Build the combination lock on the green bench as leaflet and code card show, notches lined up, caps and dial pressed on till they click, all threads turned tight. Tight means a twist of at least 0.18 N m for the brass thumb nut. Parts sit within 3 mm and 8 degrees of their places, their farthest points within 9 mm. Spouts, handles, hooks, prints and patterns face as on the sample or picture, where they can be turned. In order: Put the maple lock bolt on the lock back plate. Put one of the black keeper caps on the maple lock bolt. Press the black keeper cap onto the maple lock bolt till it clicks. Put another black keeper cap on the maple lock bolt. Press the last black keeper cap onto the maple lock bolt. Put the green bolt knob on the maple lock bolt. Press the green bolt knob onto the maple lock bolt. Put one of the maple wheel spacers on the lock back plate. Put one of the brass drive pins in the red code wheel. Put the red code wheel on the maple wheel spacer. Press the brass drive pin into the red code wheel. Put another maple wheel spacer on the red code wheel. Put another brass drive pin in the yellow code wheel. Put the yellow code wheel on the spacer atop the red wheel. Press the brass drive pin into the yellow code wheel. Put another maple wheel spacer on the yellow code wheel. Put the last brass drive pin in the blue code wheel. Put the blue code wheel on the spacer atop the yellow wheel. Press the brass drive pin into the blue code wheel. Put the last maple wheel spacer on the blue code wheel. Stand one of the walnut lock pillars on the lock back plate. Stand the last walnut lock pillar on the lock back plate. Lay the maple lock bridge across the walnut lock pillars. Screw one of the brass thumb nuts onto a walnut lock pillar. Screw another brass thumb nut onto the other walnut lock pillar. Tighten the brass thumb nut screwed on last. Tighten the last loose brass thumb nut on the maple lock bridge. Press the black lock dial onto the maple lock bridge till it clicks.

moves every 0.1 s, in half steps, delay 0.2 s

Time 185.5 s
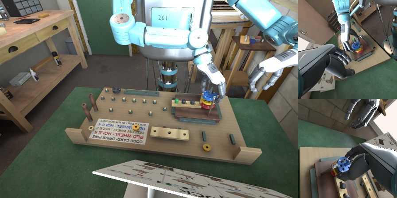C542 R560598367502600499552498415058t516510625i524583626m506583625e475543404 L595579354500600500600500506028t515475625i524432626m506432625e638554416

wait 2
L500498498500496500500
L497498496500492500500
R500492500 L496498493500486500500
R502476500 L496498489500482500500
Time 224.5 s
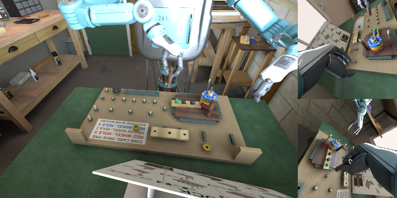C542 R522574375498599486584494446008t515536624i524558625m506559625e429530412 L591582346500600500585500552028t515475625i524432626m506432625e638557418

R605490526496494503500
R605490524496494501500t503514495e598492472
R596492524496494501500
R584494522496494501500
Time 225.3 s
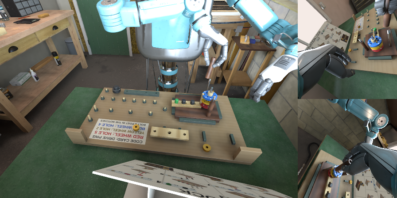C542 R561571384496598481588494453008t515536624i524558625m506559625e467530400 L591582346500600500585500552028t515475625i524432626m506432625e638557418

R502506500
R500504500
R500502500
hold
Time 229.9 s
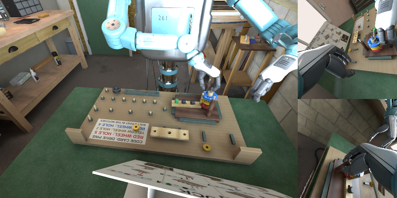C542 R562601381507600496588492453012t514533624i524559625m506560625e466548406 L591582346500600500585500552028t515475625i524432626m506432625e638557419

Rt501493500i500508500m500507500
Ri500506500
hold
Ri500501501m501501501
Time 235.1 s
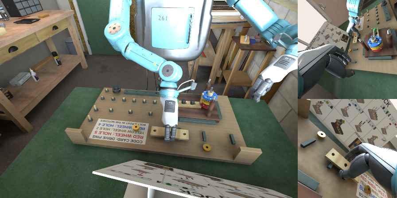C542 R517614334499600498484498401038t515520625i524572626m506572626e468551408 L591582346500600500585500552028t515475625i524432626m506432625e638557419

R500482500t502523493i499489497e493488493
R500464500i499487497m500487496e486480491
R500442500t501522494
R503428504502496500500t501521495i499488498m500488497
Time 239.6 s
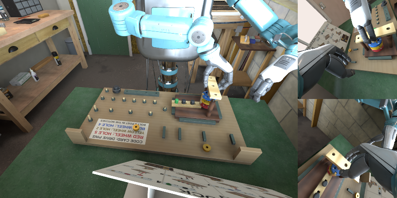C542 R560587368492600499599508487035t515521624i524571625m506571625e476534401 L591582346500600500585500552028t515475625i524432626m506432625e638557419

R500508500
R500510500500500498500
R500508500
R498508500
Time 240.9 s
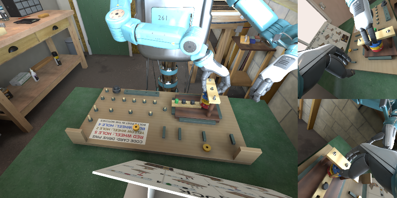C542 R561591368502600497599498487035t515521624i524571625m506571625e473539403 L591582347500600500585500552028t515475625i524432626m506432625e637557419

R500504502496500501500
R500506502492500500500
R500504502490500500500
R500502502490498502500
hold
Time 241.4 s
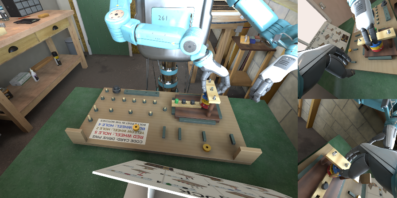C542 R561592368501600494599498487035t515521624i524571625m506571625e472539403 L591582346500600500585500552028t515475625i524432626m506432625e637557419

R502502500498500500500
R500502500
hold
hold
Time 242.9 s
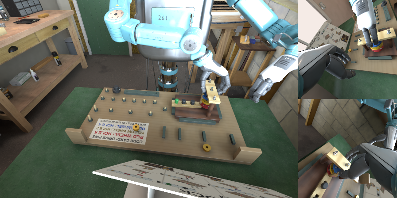C542 R561592368501600490599498487044t515517624i524576625m507576625e471539403 L591582346500600500585500552036t515479625i524428626m506427625e637557419

hold
hold
R500492500 L493504495500498500500
R500478500 L482508489500496500500
R500462500 L466516480500494500500
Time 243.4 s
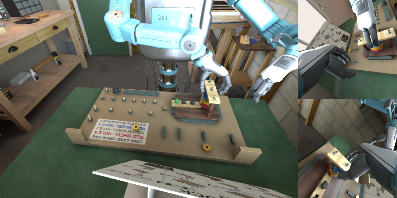C542 R561592368501600490599498487052t515513624i524580625m507580625e471539403 L591582346500600500585500552036t515479625i524428626m506427625e637557419

R500450500e494468489 L453526471500492500500
R483446505 L439536461498490500500
R455450511502502500500 L429546453498488500500
R430462518504504499500 L421550451500486500500
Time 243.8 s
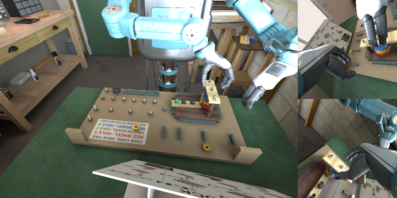C542 R560583368501599490599498487052t515513624i524580625m507580625e470535401 L583586341500600500582500557036t515479625i524428626m506427625e633559415

R411482522506506501500 L418552449500486500500
R403498525506506501500 L418554449498486500500
R401506526506504501500e405502527 L420554449498486500500
R403514525506504501500e409502534 L425550452498486498500
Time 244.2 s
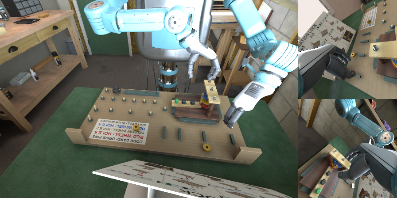C542 R545577372500600492599498484052t515513624i524580625m507580625e456532402 L566597331500600501577500564036t515479625i524428626m506427625e618563408

R403518525506504501500e412504540 L435544458498488498500
R405520525506504501500 L447538468498492500500
R411522524506504501500 L462532475500494500500
R422522520504504501500 L476522484500496500500
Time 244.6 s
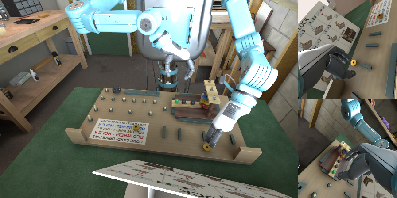C542 R526579377500600496598499481052t515513624i524580625m507580625e436533409 L552606322500600500571499570036t515479625i524428626m506427625e602563401

R436520517504504501500 L491514494
R452516514 L498508498498498500500
R467514509 L502504500
R480510504
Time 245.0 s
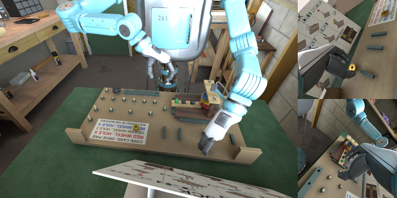C542 R509584382500600499598500478052t515513624i524580625m507580625e422535419 L546611319500600501569499572036t515479625i524428626m506427625e595562399

R492504502502502500500
hold
R500500500
hold
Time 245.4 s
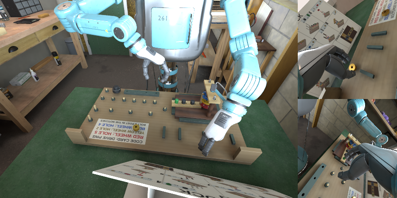C542 R504586383500600500597500477052t515513624i524580625m507580625e419535422 L547612319500600500568500573036t515479625i524428626m506427625e595563399

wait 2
L500504500
L500514500
L500520500
L500520500500502500500
L500514500
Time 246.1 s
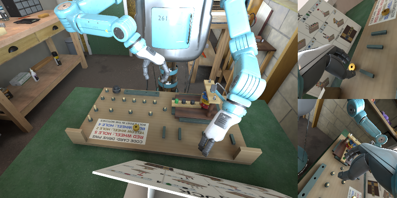C542 R504586383500600500597500477052t515513624i524580625m507580625e419535422 L547613319500600500568500573036t515479625i524428626m506427625e595563399

hold
hold
hold
Lt500493500i500506500m500506500
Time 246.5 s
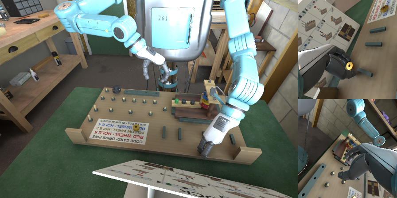C542 R504586383500600500597500477052t515513624i524580625m507580625e419535422 L547616319500600500569500572036t515479625i524428626m506427625e594563400

Lm500511500
Lt500493500i500506500m500505500
Lt500494500i500506500m500505500
Lt500493498i500504499m500502499
Lt501482494i499509497m500509496
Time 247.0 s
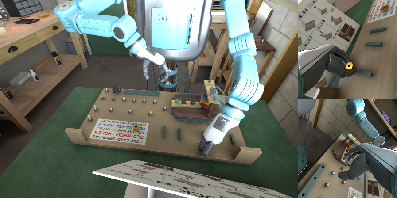C542 R505586383500600500597500477052t515513624i524580625m507580625e419535422 L547616319500600500569500572023t515472625i524434626m506435626e594563400

Lt503472489i498513495m499513494
Lt502475491i498512496
L500492500i498513496m499513495
L500478500t502476491
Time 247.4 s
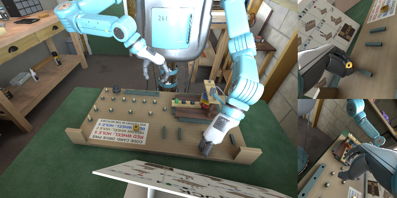C542 R505586383500600500597500477052t515513624i524580625m507580625e419535422 L547616319500600500569500572018t516469624i524437625m506436625e594563400

L500460500i498512496
L500444500t502478492i498511496m500511495
L501430506t502480493i498510497m501511496
L506420519502500502500t502481493i498509497m501510496
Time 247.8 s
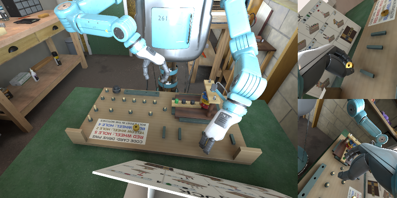C542 R504586383500600500597500477052t515513624i524580625m507580625e419535422 L547610319500600500569500572017t515469624i524437625m505436625e595563399

L512420540503502504500t501482494
L516426562505502503500i499508497m499509496
L520438578505502503500t501483494
L521450586505504505500t501483495
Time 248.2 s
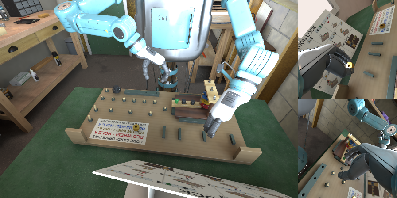C542 R504586383500600500597500477052t515513624i524580625m507580625e419535422 L548594325499600501569500572018t515470624i523437625m507436625e601562400

L522460591507504505500t501482494
L525468595507504505500t502479493i498510497m500511496
L525474597507506505500t502478492
L523480597507506507500
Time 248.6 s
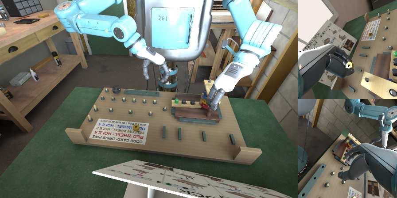C542 R504586383500600500597500477052t515513624i524580625m507580625e419535422 L552584340496600503571500571018t515470624i524437625m506436625e612565406

L523484597507504507500
L525492597507504505500
L524498589507504505500t501480493e538512558
L519506576507504503500
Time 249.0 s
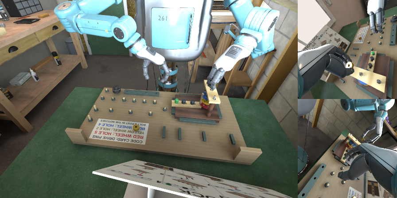C542 R504586383500600500597500477052t515513624i524580625m507580625e419535422 L558579364492599507573501568018t516469624i524437625m506436625e623568417

L514514558505504503500
L509520537
L504520522
L502514508502500500500
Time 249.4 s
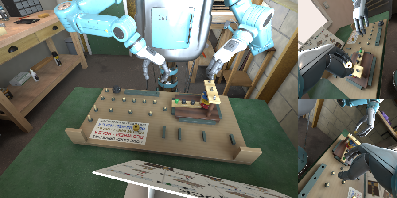C542 R504586383500600500597500477052t515513624i524580625m507580625e419535422 L562580377490599510575501567018t516469624i524437625m506436625e630570428

L500508502
hold
L500502500
hold
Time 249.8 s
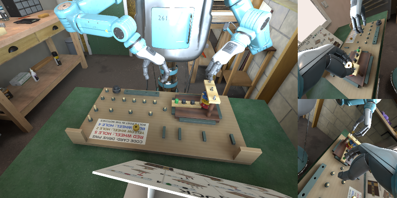C542 R504586383500600500597500477052t515513624i524580625m507580625e419535422 L562583380490599511575500566018t515469624i524437625m506436625e632571432

hold
hold
L502502502498500500500t501481494i499509497
L503504504494500501500
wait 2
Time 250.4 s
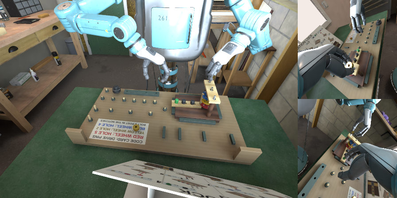C542 R504586383500600500597500477052t515513624i524580625m507580625e419535422 L563583380490599511575501566018t515469624i524437625m506436625e632571433

L500502500
L500506500
L498506502t501481494
L497504505
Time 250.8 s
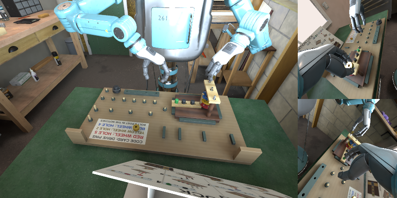C542 R504586383500600500597500477052t515513624i524580625m507580625e419535422 L563584381489599509575502566018t515470624i524437625m506436625e633571434

L496502503495500497500
L496502503490500492500
L496504503487500488500
L496506503485500487500
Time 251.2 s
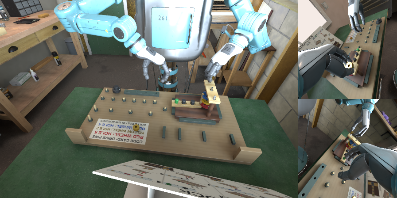C542 R505586383500600500597500477052t515513624i524580625m507580625e419535422 L562585381491599507575502566018t515470624i524437625m506436625e632572435

L498506502487500488500
L498506502
L500506502498500498500
hold
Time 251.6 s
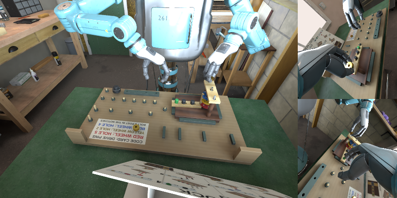C542 R504586383500600500597500477052t515513624i524580625m507580625e419535422 L562586381499600498575502566018t515470624i524437625m506436625e632572435

L500500500
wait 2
L500500498504508499500
L499500496506520501500
L500502498506548501500
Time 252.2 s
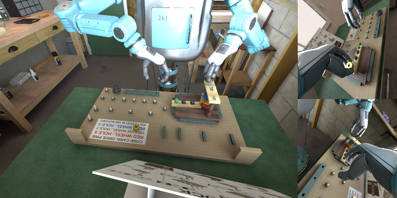C542 R504586383500600500597500477052t515513624i524580625m507580625e419535422 L562587381500600497575502566018t515470624i524437625m506436625e632572436

L500502498502576500500e511474463
L500502498500590500500
L500502498500592500500
L500502498500592500500
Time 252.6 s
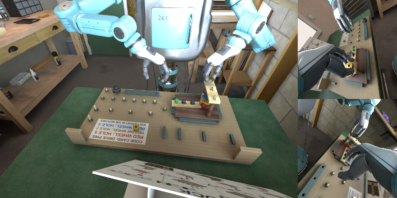C542 R505586383500600500597500477052t515513624i524580625m507580625e419535422 L562587381500600500593500538018t516470624i524438625m506437625e634568430

L500502498500594500500e463486438
L500502498500594500500
L500500498500592500500e472460430
L500500498500580500500e487442433
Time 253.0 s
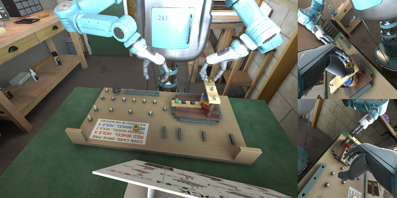C542 R505586383500600500597500477052t515513624i524580625m507580625e419535422 L562587381500600500596500471018t516470624i524438625m506437625e630564418

L500502498500564500500e491446447
L500500500500536498500
L500500500500514498500
hold
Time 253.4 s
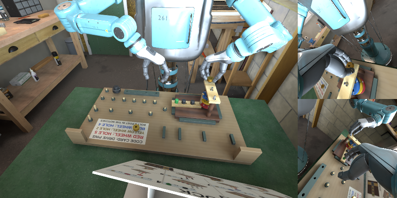C542 R505586383500600500597500477052t515513624i524580625m507580625e419535422 L562587381499600500564501423018t517470624i524437625m506437625e626554405

Lt499482494i498508498m500509496
Lt499486496i499506499m500507497
Lt500495499i500502500m500503499
Lt500501500i500500499m499500500
Lt500501500i500499499m500499500
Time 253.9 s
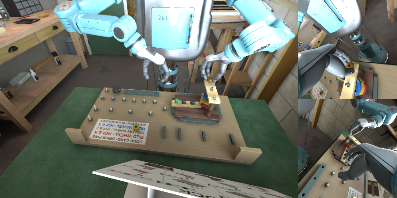C542 R504586383500600500597500477052t515513624i524580625m507580625e419535422 L562587381500600500559500420020t517471625i524436625m506436625e625553404

Lt500502500i500498500m500498500
Lt500502500i500498500m500498500
Lt500506500i500494500m500494500
Lt499506500i500493500m500493500
Li500495500
Lt499502500
R498500500 L500498500
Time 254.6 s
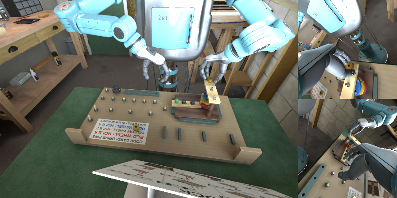C542 R504586383500600500597500477052t515513624i524580625m507580625e419535422 L562587381500600500559500420029t517475625i524432625m506432625e625553404

R485500499 L500486500e509480492
R469498496 L498474498500498500500e512468487
R448498494500502500500 L484474491500490500500e501478485
R429502494500504500500 L468484484500482500500
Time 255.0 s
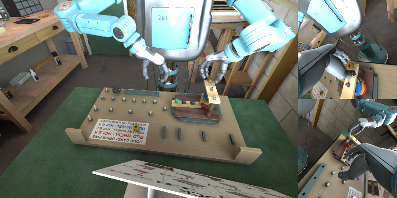C542 R503586383500600500597500477052t515513624i524580625m507580625e418535423 L562586381500600500559500419036t516478625i524428625m506427625e626552403

R413506493500506500500 L455496478500474500500
R402506491500506500500e458484553 L446506472500468500500
R398510492500506502500e462482553 L441514469500466500500
R402510491500506502500 L438518467500464500500
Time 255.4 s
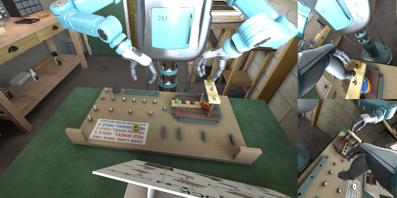C542 R492586382500600500597500475052t515513624i524580625m507580625e410533431 L558582379500600500566500425036t516479625i524428625m506427625e624549400

R415510491500506500500 L436520468500462500500
R429508492500504500500 L437520470498462502500
R450510496 L437522470498464502500
R469508498500502500500 L437524470500464500500
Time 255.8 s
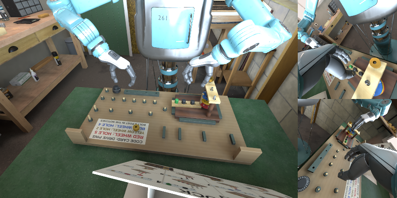C542 R469588380500600500595500470052t515513624i524580625m507580625e403531441 L543586371500600501585500448036t516479625i524428625m506427625e616552397

R484504499 L436524468500464500500
R494502499 L438524467498464500500
L438524467498464500500
L437526470498462500500
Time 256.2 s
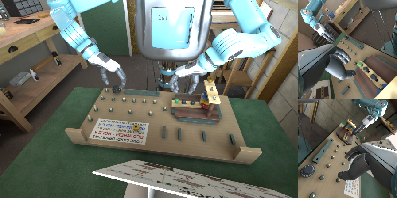C542 R461590379501600500595499469052t515513624i524580625m507580625e402530445 L529590365500600501596500472036t516479625i524428625m506427625e607555396

L437526470498462500500
L436526468498464500500
L436526468498464500500
L436528468500462500500
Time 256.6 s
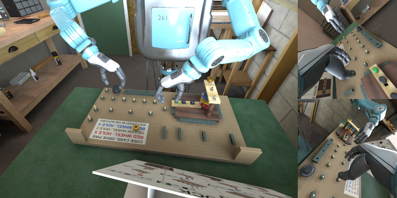C542 R461590379500600500595500469052t515513624i524580625m507580625e402530445 L516596358500600501600500500036t516479625i524428625m506427625e597557395

L439528469500462500500
L439528469498464500500
L439528469498464500500
L439528469498464500500
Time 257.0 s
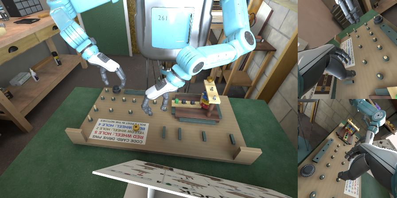C542 R461590379500600500595500469052t515513624i524580625m507580625e402530445 L502602351500600501596500527036t516479625i524428625m506427625e585558396

L446526472498468500500e435480503
L455522476498474500500e445472499
L466518480498480500500e455474497
L475516487498484500500e463480497
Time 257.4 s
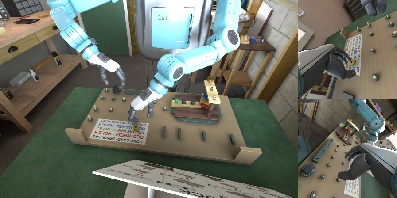C542 R461590379500600500595500469052t515513624i524580625m507580625e402530445 L490608345500600501587500550036t516479625i524428625m506427625e570555397

L486512493e480486500
L495506497e492492500
L500504500500500500500e498498498
L500502500
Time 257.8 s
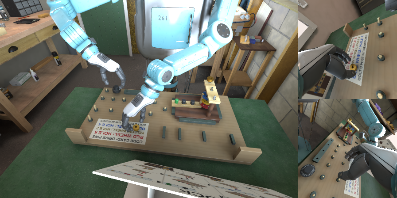C542 R461590379500600500595500469052t515513624i524580625m507580625e402530445 L484611342500600500580500560036t516479625i524428625m506427625e562551397

hold
hold
L500510502
L500520502
